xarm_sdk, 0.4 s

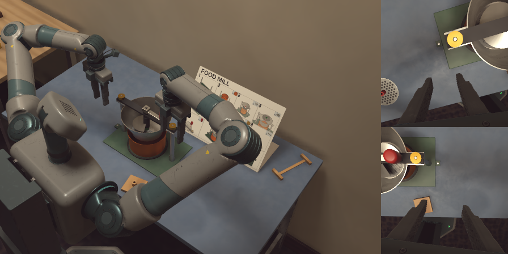R 441 -88 309, 1 2 -100, 0 -100 -2, 70. L 420 302 227, 0 -1 -100, 0 -100 1, 47. Base. Camera -331 -862 1498, 51 46 -73, 70 -72 4
right.set_servo_cartesian([440.9, -88.0, 308.9, -179.1, -0.4, 0.1])
right.set_gripper_position(467)
left.set_servo_cartesian([420.1, 301.6, 227.2, 179.7, 0.0, 0.1])
left.set_gripper_position(314)
base.move(0.0, 0.0, 0.0)

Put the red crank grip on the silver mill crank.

right.set_servo_cartesian([420.8, -119.3, 307.1, -179.7, -0.1, 0.1])
left.set_servo_cartesian([420.4, 301.7, 227.0, 179.7, 0.0, 0.1])
base.move(0.0, -0.1, 0.0)
